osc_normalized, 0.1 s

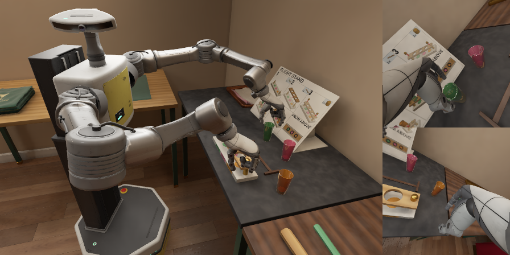R 641 -224 141, 0 0 -100, 100 0 0, 25, tips 14 21 134, 16 79 136, 7 47 80, -11 44 71. L 783 164 104, 0 0 -100, -100 3 0, 44, tips 12 -9 134, 16 -92 135, 7 -47 80, -11 -43 71. Base. Camera 573 -823 670, -15 83 -54, 98 17 0

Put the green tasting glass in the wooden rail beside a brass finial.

[0.000, 0.000, 0.000, 0.000, 0.000, 0.000, 0.51, 0.000, 0.000, 0.000, 0.000, 0.000, 0.000, 0.000, 0.000, 0.000, 0.000, 0.000, 0.000, 0.002, -0.002, -0.042, 0.000, 0.000, 0.000, 0.26, 0.000, 0.000, 0.000, 0.000, 0.000, 0.000, 0.000, 0.000, 0.000, 0.000, 0.000, 0.000, 0.000, 0.000, 0.000]
